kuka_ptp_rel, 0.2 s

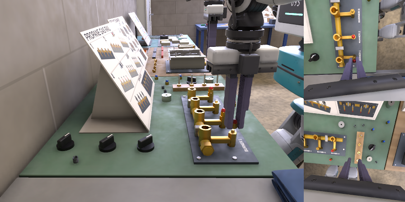R joints 139 29 -124 118 -53 69 71, 360 -120 147, 0 0 -100, -4 -100 0, 27. L joints 125 61 -125 123 102 -79 151, 376 275 68, 1 0 -100, -99 -11 -1, 13. Torso joints 292. Base. Camera 531 757 316, 5 -93 -37, -100 -4 -3

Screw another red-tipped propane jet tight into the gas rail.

L: PTP_REL {A1 -0.79, A2 -0.03, A3 -0.29, A4 0.29, A5 -0.87, A6 0.75, A7 0.40}
L: GRIP(0.0)
